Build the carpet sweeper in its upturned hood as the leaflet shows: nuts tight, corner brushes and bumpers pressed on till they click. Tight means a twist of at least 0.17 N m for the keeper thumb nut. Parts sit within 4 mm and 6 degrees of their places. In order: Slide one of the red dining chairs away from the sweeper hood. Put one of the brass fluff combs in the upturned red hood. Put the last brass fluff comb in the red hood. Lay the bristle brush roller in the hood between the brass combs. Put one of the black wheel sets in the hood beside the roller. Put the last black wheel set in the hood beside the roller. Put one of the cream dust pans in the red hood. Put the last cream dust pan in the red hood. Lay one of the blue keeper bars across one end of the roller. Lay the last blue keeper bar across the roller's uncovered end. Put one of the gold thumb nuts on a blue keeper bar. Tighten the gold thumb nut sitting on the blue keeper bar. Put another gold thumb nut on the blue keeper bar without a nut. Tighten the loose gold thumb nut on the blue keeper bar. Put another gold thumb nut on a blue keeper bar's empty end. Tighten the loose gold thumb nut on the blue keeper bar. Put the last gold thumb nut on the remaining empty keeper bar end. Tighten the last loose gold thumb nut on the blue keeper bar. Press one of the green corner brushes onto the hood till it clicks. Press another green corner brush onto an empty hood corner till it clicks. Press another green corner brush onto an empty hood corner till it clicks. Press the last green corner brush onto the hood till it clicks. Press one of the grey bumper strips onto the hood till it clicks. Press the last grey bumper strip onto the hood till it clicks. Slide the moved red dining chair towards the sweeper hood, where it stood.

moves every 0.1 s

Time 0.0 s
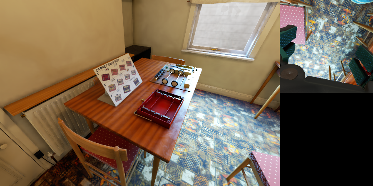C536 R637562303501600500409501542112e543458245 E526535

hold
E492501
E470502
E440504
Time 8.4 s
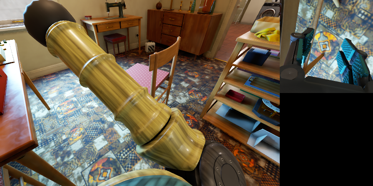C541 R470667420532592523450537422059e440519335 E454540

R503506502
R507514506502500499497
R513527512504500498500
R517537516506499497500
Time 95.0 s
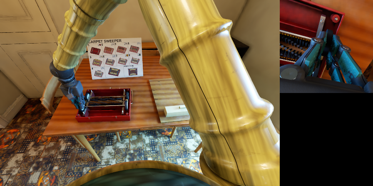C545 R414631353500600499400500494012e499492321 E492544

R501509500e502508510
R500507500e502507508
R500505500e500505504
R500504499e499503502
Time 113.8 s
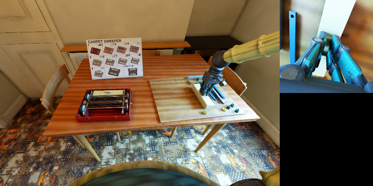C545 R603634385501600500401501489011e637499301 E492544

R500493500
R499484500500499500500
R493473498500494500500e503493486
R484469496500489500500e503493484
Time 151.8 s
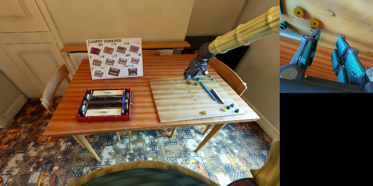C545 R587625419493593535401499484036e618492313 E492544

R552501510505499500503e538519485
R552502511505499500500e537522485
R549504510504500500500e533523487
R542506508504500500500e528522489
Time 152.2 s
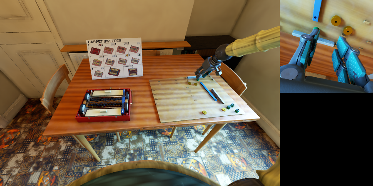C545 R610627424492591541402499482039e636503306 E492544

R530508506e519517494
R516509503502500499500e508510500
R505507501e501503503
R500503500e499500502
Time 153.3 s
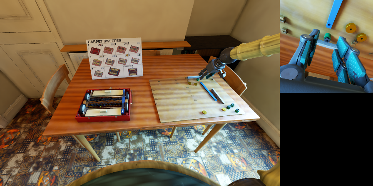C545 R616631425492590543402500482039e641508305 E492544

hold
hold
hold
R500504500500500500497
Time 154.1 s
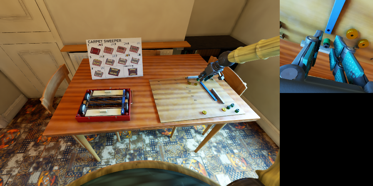C545 R616637425492590543402500481026e641510308 E492544

R501515500
R500510500
R499507500
R499504499
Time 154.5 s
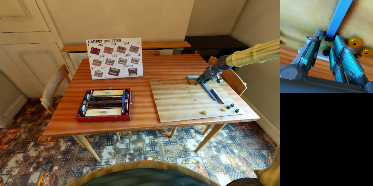C545 R617642426492590543402500481026e640513311 E492544

hold
R499501499500501500474
hold
hold
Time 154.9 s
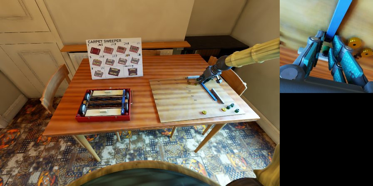C545 R617642426492590543402501482013e639512312 E492544

R500500500
hold
hold
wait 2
Re508506497
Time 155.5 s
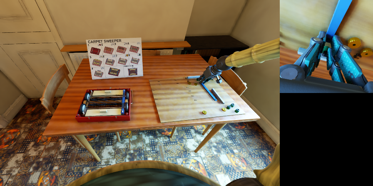C545 R617642426492590543402500482013e639512312 E492544

Re514512494
Re517515491
Re519517490
Re519518490
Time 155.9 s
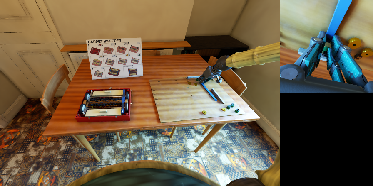C545 R617643426493590543402500482013e646518309 E492544

Re519520490
Re519522489
R500500500e519523489
R500498500e517521490
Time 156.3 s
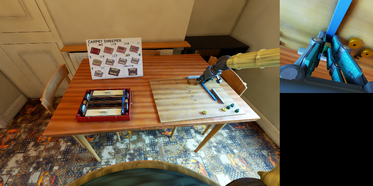C545 R617643425493590543402500482013e654527304 E492544

R500491500e507505493
R497482499e499491494
R484473497
R470471494500501500500
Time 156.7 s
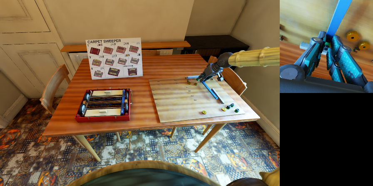C545 R614636425492590543402500482013e654525301 E492544

R456476493e481473506
R447485491e476473512
R445492490e472474516
R445494490499501500500e471476517
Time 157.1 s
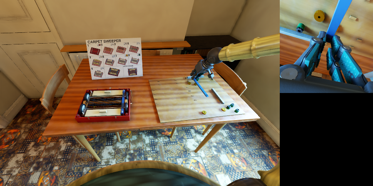C545 R593629421493590544401501483013e643511306 E492544

R447495490e469478517
R448496491500501501500e466477517
R446496490e464479517
R444494489e462479517
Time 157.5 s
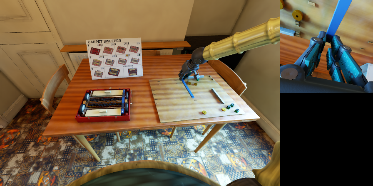C545 R570627417494590544401500485013e627501314 E492544

R444494490499500500500e462481516
R446495490499501500500e461483516
R446496490e461485514
R445495490500500501500e461486513
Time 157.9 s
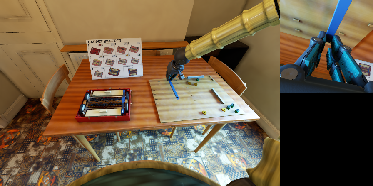C545 R546625412495590544401501486013e609493321 E492544

R445494490500501501500e461488512
R446494489e460489511
R446495489e459491511
R445495490499500500500e459492510
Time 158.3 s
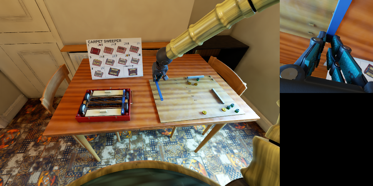C545 R522623407495590544401500488013e590487325 E492544

R446495491499501500500e459494509
R446495490e460495508
R446495490e460496507
R446495490500501501500e459497505
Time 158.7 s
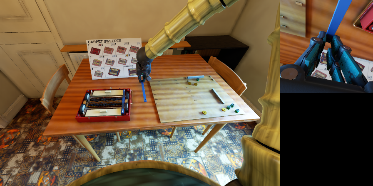C545 R498621403496590543401501489013e571485329 E492544

R446494490e460498504
R446495490e460500504
R446495491500501500500e460501504
R446495490e461503503
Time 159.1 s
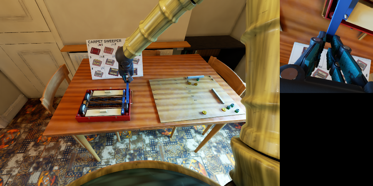C545 R474619398496590544400500491013e553484330 E492544

R446495490e462503502
R446495490e462505501
R446495491500501500500e462506501
R446495490e462507501
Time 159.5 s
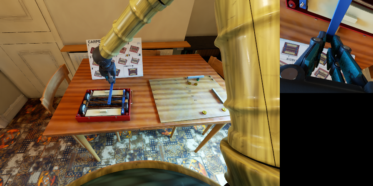C545 R450617394497590544400501492013e536487331 E492544

R446495490500501501500e463508500
R447496491e463510499
R450501491e465514502
R455507492500500500500e470519507
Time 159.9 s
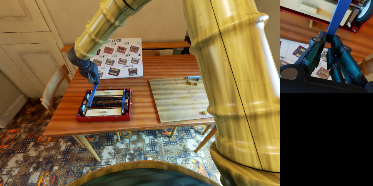C545 R427616389497590544400500493013e519491331 E492544

R468515495500501500500e475519507
R481520497e480515505
R492519498
R498514499
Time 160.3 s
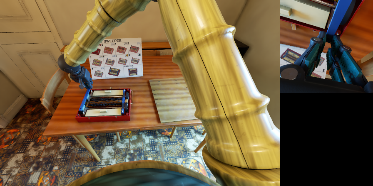C545 R417624387498590544400501494013e510498333 E492544

R500507500
hold
hold
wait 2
R501500499
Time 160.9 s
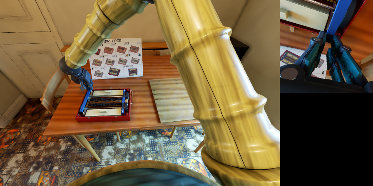C545 R417626388498590544400500494013e509499333 E492544

hold
R501500500
hold
hold
hold
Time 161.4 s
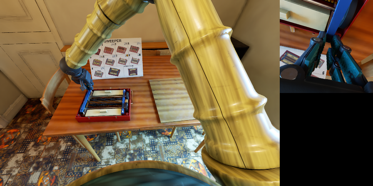C545 R417626388498590544400500494013e509499333 E492544

R500500501
R499501502
R499503502499499500500
R499504501
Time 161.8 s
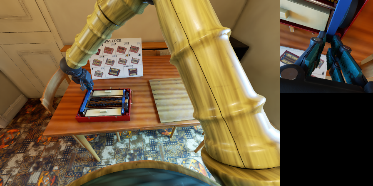C545 R417627388497590543400500493013e509500334 E492544

R500505501498500500500
R500505501498500500500
R500505501
R500505500499499500500
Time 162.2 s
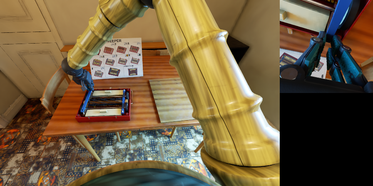C545 R417629389497591541400500493013e509502335 E492544

R500505499
R500504499500500500500
R500503499
R500501499501502500500
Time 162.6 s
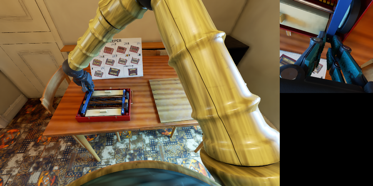C545 R417631388497591541400500492013e508502336 E492544

hold
R500501500500502500500
R500501500500502500500e500503502
R500502500
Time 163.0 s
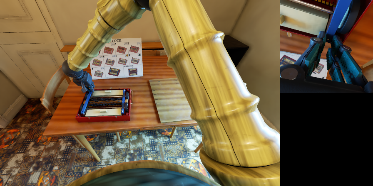C545 R417631388498591542400500495013e507503336 E492544

R500503499501500500500
R500503499503498500500
R500504499503498500500
R499504499502499501500
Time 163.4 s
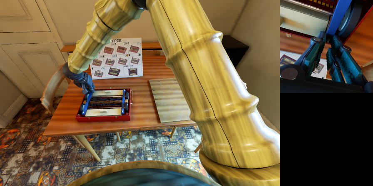C545 R417633388497589545400500494013e505502334 E492544

hold
hold
R501501500500500500510
R500500500500500500507
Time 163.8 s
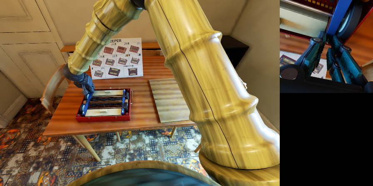C545 R417633388497589545400500493013e505502334 E492544

hold
hold
hold
R500494500
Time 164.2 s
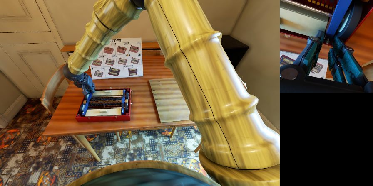C545 R417634388497589545400500493020e505502334 E492544

R501486500
R506477500499500500500
R512471501497501500504e525489502
R526476505496501500500e536490507
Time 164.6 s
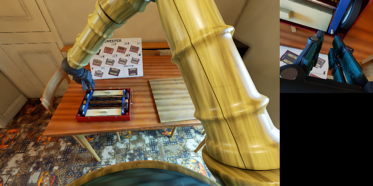C545 R420624388497590544400500494022e511497333 E492544

R541485509496501500504e544490508
R550493510496501500500e546492508
R553499509496501499500e546494508
R553502509496501499500e546497507
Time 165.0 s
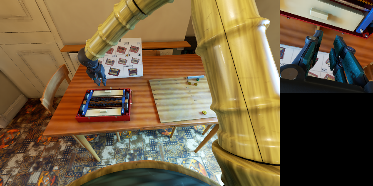C545 R440621393498592538400499495026e531494337 E492544

R553503510496501500504e547499506
R553503510496501500500e548501505
R553502510496501499500e547502504
R553502510496501499500e547503503
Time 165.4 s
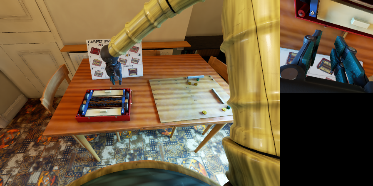C545 R463622397498594533400499496030e552494339 E492544

R553502510496501500504e547504501
R553503510496501500500e547506500
R553503510496501499500e547508499
R552502509496501499500e546509497
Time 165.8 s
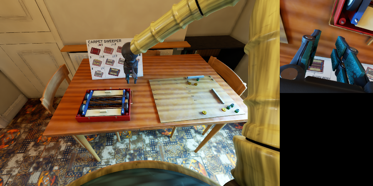C545 R487623402498596527400499498034e573496339 E492544

R553502509496501499504e545509495
R553502510496501500500e545510494
R553503510496501500500e544512493
R552503510496501499500e542513491
